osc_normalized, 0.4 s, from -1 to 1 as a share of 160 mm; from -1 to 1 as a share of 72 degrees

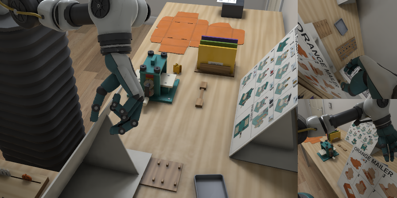R 625 -467 293, -34 -64 -69, 86 8 -50, 30, tips 15 24 124, 24 69 125, 6 69 125, -10 41 66, -21 39 60. Base. Camera 882 -883 720, -29 74 -61, 93 36 -1

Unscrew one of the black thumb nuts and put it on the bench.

[-0.068, 0.026, 0.148, 0.069, -0.034, -0.135, 0.37, 0.000, 0.000, 0.000, 0.000, 0.000, 0.000, 0.000, 0.000, 0.000, 0.000, 0.000, 0.000, 0.000, 0.000, 0.000, 0.000, 0.000, 0.000]
